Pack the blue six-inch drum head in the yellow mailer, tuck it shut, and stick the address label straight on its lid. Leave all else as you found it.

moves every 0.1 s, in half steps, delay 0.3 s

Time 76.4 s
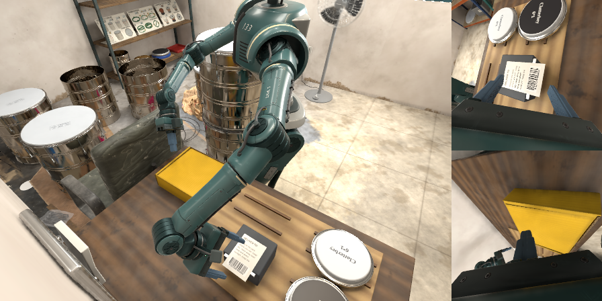C542 R443662425513573432548555568000e459608532 L499667320563577512448553433090e519589351

L523522506500498500500
L519514506
L511488504
L504460501
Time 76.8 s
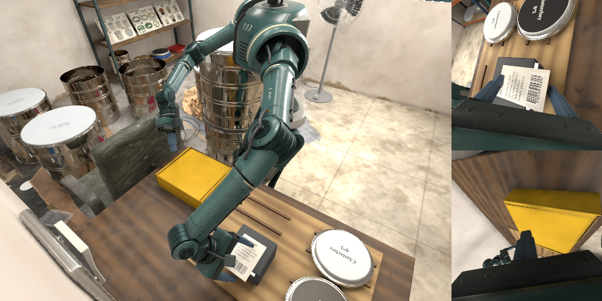C542 R443662425513573432548555568000e459607532 L506674321562577513449553432090e522590350

L500444500
L499448502500498500484
L502470501
L500494500502500501473
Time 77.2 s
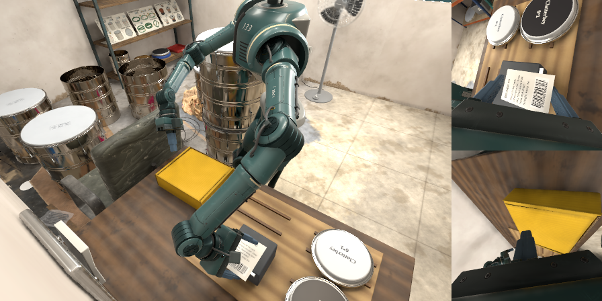C542 R443662425513573432548555568000e459607532 L508670322562577513449552432090e526587349

L497506497
L494508492501500498476
L491508489
L491510489500500500479
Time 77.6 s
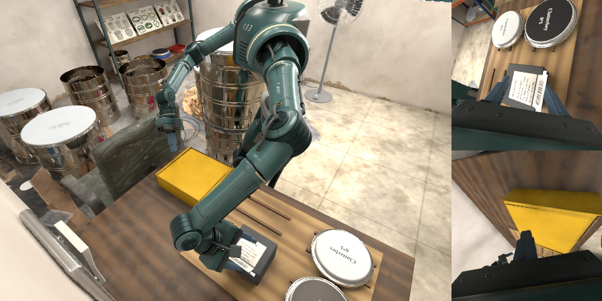C542 R443662425513573432548555568000e459608532 L508665322562577513449553432064e529583348

L491510489
L491510489500500500479
L491508489
L493508489
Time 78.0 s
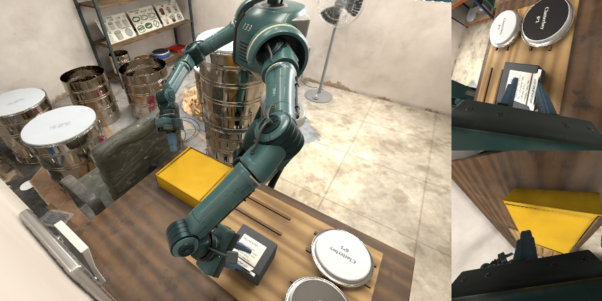C542 R443662425513573432548555568000e459607532 L506667319562577514450553432031e525586349

L496504494
hold
hold
L501500498500500500486
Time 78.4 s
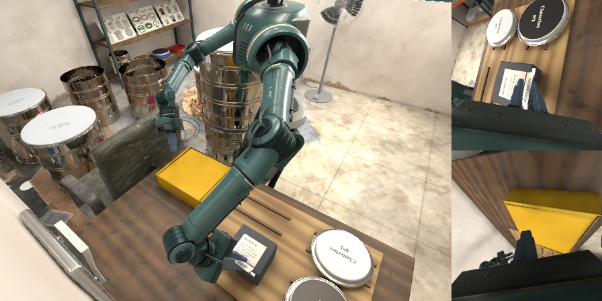C542 R443662425513573432548555568000e459607532 L504668317562577514450553432014e521589350

hold
hold
hold
L499496502
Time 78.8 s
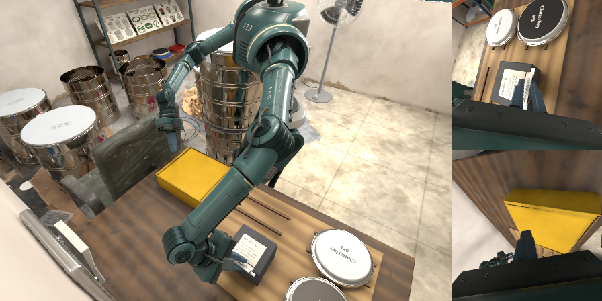C542 R443662425513573432548555568000e459607532 L504668317562577514450553432007e521589350

L499478502
L501458503
L509438511
L516428520
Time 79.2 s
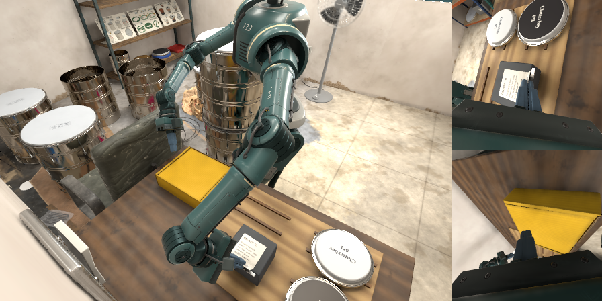C542 R443662425513573432548555568000e459608532 L504668317563577514450553432000e521589350

L516432520
L509444522500498500500
L489462545500484500500
L471476573500468500500
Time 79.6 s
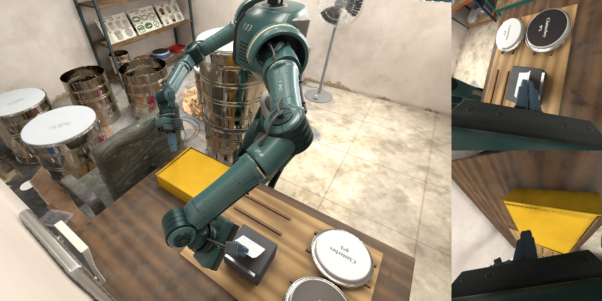C542 R443662425513573432548555568000e459608532 L507654320562577513449553432000e529582348

L460486586501462498500
L460490588500462500500
L460494586500462500500
L461496584502460501500
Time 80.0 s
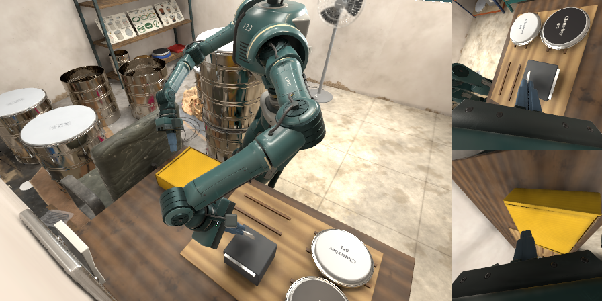C542 R443662425513573432548555568000e459608532 L503646332559577522460552425000e535577347

L458500585502460501500
L459502583500462500500
L459504583500462500500
L460504581500460500500
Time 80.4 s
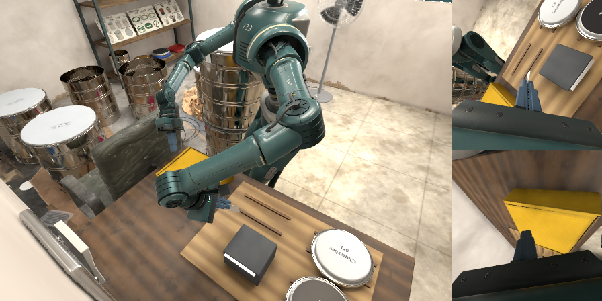C542 R443662425513573432548555568000e459608532 L495645350551577539483553417000e535577347

L460504580502460501500
L459506579501460503500
L459508577499462502500
L459508577500462500500
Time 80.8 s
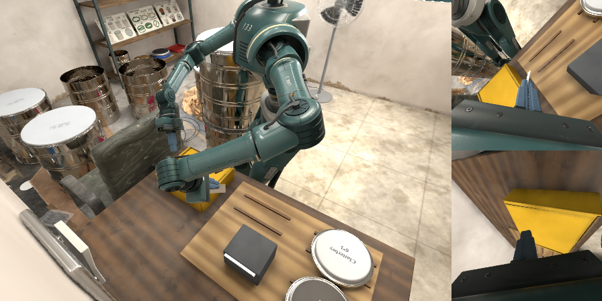C542 R443662425513573432548555568000e459607532 L486645368538577551508553415000e535577347

L460510575500460500500
L460510573499460502500
L460510573499462502500
L461510571499462502500
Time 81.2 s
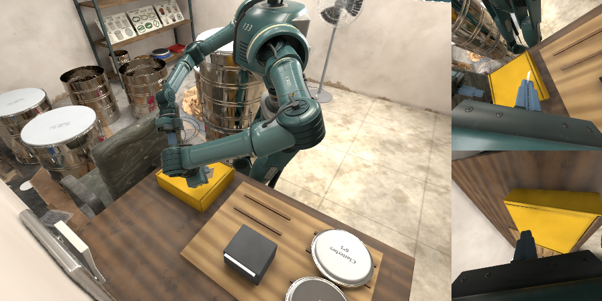C542 R443662425513573432548555568000e459607532 L477647385522577560531553421000e535577347

L459510571502462501500
L462512569502462501500
L462512567499462502500
L464510562497464501500
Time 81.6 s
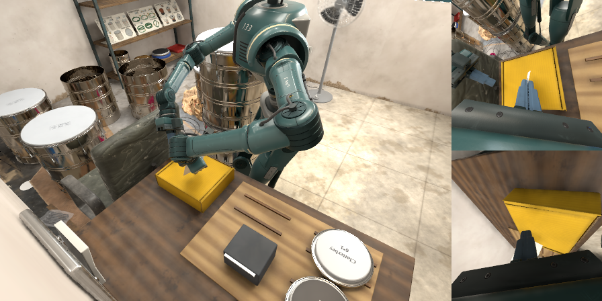C542 R443662425513573432548555568000e459607532 L469649401503577564553553433000e534578347

L479506537500476500500
L494502513
hold
hold
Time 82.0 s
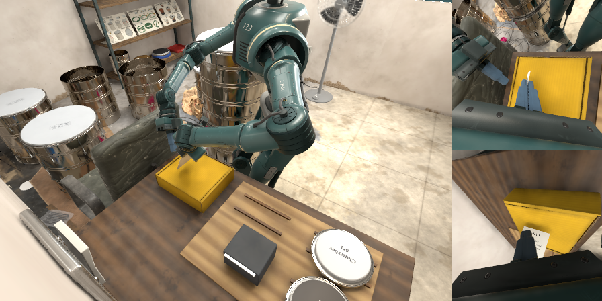C542 R443662425513573432548555568000e459607532 L461651415487577562568553449000e531581348

R513510492 L498516499
R525522483 L501534496500502500500
R530528479 L518544483
R528526480 L537548472
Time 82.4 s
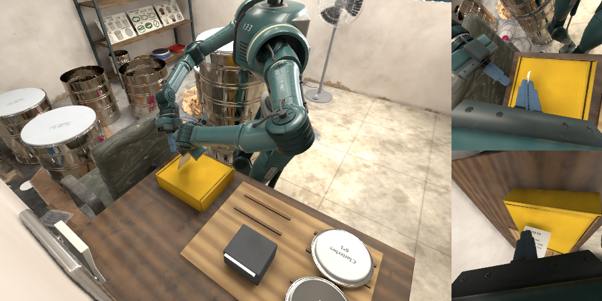C542 R443662425513573432548555568000e459607532 L461652416485577562569553451000e530582348

R530526481 L539554473
R528526480500502500500 L528556480
R528526480 L516554489
R527526482 L509546492
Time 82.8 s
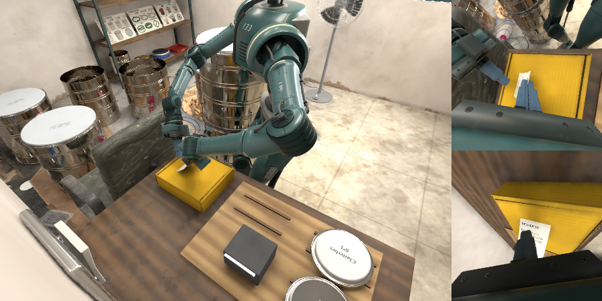C542 R449668420513573432548555568000e461610528 L466662412486577563568553450000e531582348

R519532487 L505528497
R508534494 L500508500500500500514
R502522501 L495496503
R499516502 L492492506500500500518
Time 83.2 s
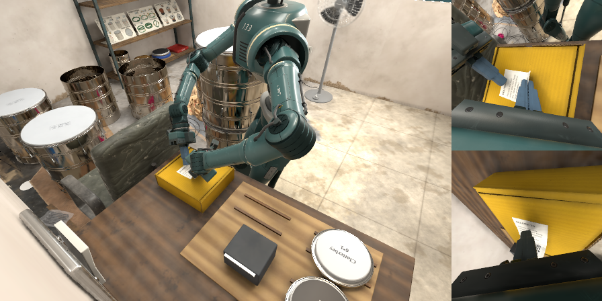C542 R455674416513573432549555568000e464614524 L469672409486577563568553450000e531585348

L495492503
L503494497
L529494478
L553490461
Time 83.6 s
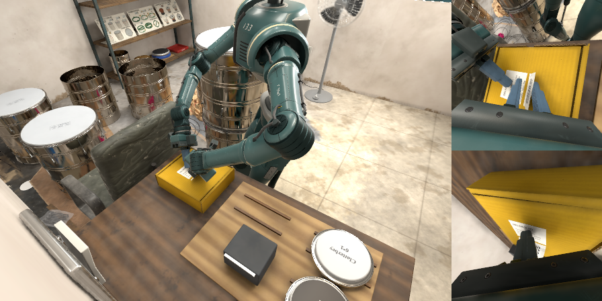C542 R456676415513572431549556567000e465616523 L468672410486577562568553450022e530586348

L557470456
R499512502 L549448462
R499500502 L541428467
R505488497e490484499 L537418470
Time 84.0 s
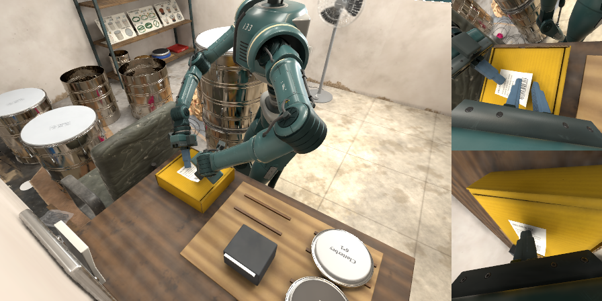C542 R456676415513572431549556567000e465616523 L476670404485577562568553450022e535580348

R530488481 L547426467
R553494463 L555442462e564442524
R542512470 L558456459
R517524487 L556466460
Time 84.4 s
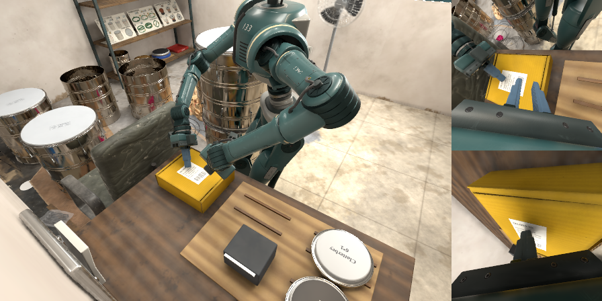C542 R457674415512572432549555568000e464614523 L485654397485577562568553450022e547565349

R500520500 L555474464
R499514502 L548480465
R499502502502500501500 L527490475
R505488497 L508498490
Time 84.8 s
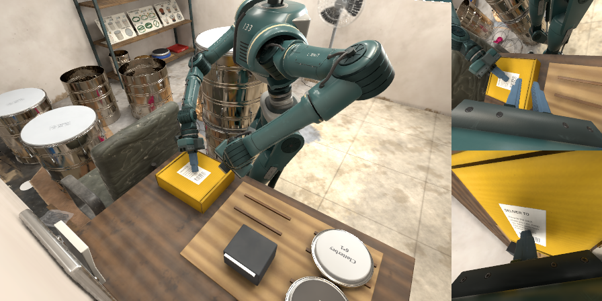C542 R464676409513572432549555567000e466615518 L498645388485577562568553450022e560553354

R530486481 L500500500
R553494463e510494465
R542512470
R515524488
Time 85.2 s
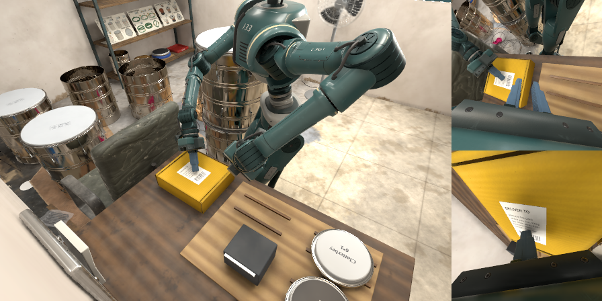C542 R465674409512572432549555567000e466615519 L503643384486577562568553450022e566549358

R502520501
R501518504
hold
hold
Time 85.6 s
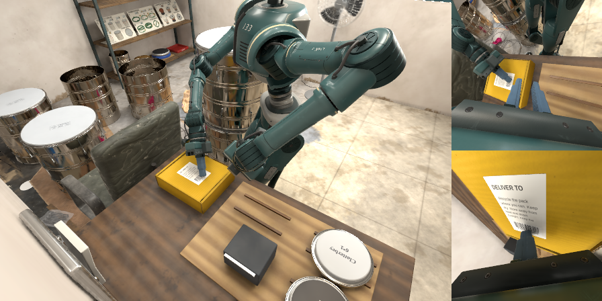C542 R472676403512572431549556567000e468615513 L503642385486577562568553450022e565549358

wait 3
L499502497
hold
hold
L498500499
hold
R498510506
R485478514
R468444527504500499540
R452428535500500500540
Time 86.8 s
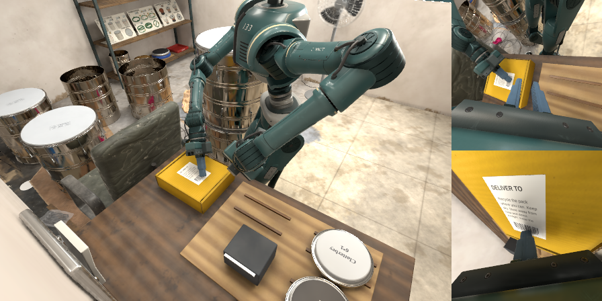C542 R472676403512571431549556567000e468615513 L503643384486577562568553450022e565549357

R444442540500500500540e466462543
R439456543501500498540
R442464541501500498540
R447474539500500500534
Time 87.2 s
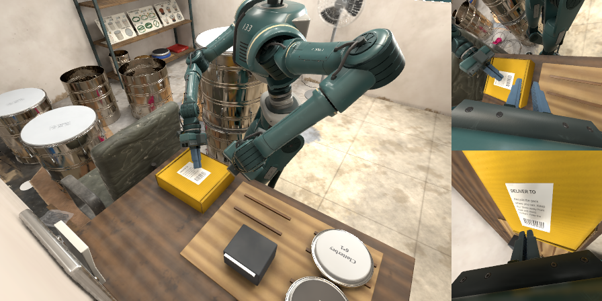C542 R466666408512572432549555567008e463611519 L503643384486577562568553450022e565549358

R452480535
R470488519
R489496507
hold
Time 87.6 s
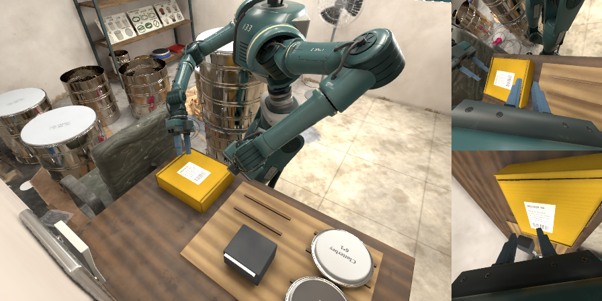C542 R453658417512572432549555567044e459606528 L503643384486577562568553450022e565549358

hold
hold
hold
hold
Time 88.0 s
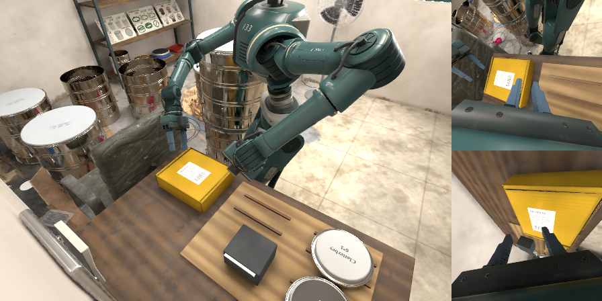C542 R450656420512572432549555567060e458605530 L503643384486577562568553450022e565549358

hold
hold
hold
hold
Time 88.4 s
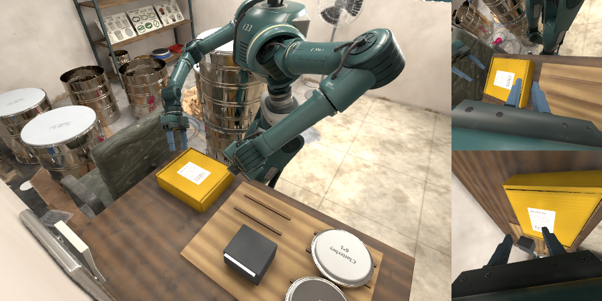C542 R450656420512572432549555567060e458605530 L503643384486577562568553450022e565549358

hold
hold
hold
hold
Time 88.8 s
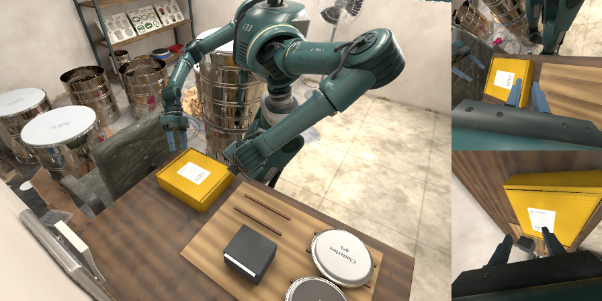C542 R450656420512572432549555567060e458605530 L503643384486577562568553450022e565549358

done
